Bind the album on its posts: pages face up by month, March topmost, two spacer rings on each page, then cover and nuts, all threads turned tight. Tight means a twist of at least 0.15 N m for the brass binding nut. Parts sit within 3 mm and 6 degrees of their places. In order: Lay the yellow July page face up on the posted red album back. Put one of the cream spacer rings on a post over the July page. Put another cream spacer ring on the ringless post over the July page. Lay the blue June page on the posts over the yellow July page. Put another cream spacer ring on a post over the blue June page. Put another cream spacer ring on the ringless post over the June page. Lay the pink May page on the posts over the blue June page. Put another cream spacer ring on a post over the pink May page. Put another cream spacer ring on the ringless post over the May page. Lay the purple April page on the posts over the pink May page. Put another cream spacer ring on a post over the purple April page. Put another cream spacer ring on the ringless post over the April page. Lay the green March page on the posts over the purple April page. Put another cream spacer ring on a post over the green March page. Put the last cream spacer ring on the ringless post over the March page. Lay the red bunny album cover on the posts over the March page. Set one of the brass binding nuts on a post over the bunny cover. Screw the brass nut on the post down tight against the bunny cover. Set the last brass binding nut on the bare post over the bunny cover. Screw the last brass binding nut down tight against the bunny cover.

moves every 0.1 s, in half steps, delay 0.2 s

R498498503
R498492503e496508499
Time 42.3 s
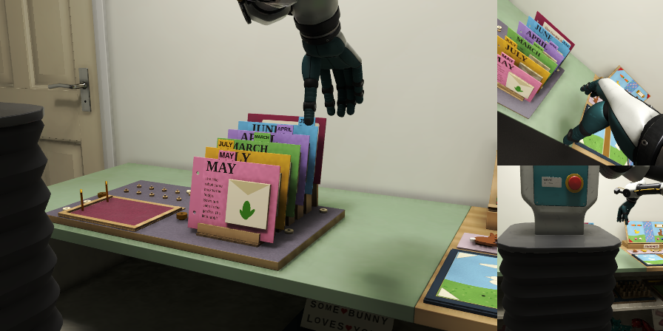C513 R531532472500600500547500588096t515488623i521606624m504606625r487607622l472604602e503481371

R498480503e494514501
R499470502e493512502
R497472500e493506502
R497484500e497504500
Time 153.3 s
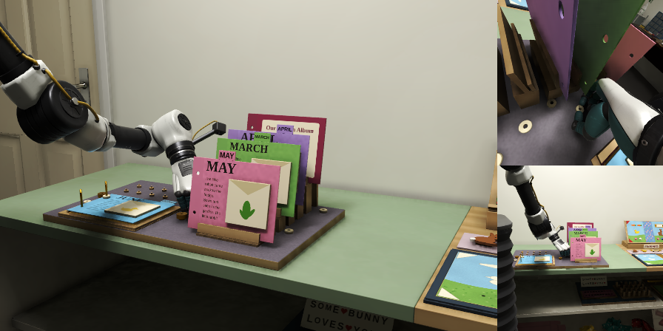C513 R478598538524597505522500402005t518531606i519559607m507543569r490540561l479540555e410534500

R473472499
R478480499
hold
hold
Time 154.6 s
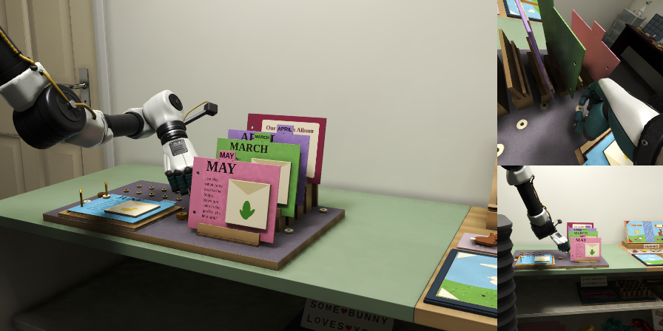C513 R474586538524597506522500402005t518531606i519559607m507543569r490540561l479540555e412535494

hold
B501504500
B503517500
B505533500
B507545500
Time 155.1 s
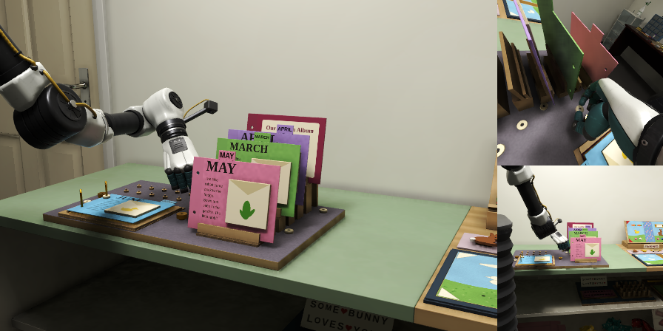C513 R473587538524597506522500402005t518531606i519559607m507543569r490540561l479540555e409535495

B508548500
B507543500
B504530500
hold
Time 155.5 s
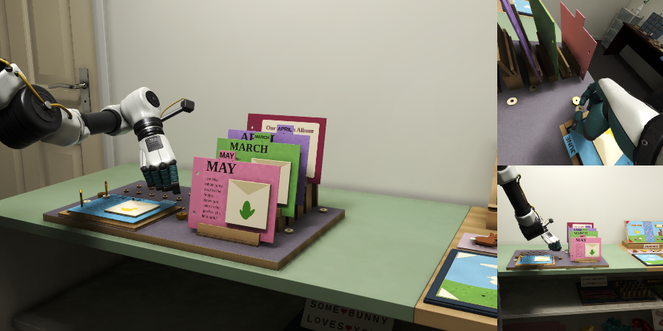C513 R454586545524597505522500402005t518531606i519559607m507543569r490540561l479540555e391535501

hold
hold
hold
R489492504
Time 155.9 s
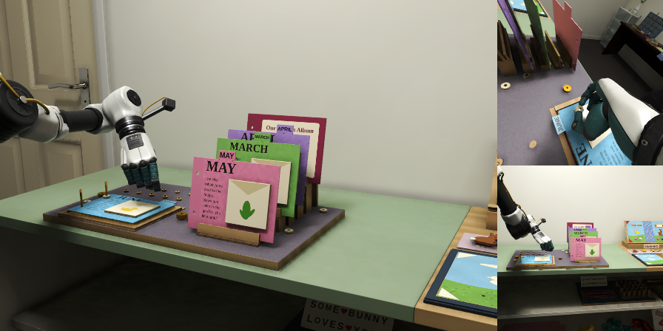C513 R451586546524597505522500402005t518531606i519559607m507543569r490540561l479540555e389535503

hold
hold
hold
hold
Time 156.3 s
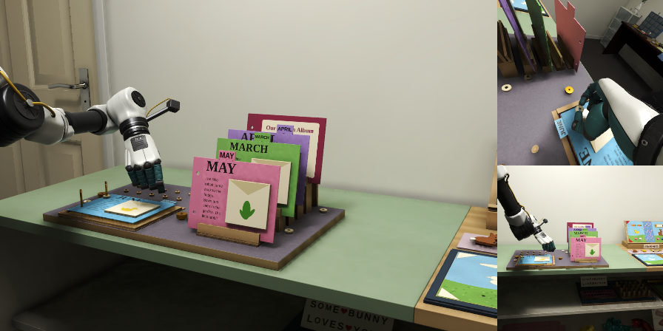C513 R450586547524597506522500402005t518531606i519559607m507543569r490540561l479540555e388535503

Ri500498500r499501499
hold
R494496501500498500500
R486496499500490500500t500502499i500497499
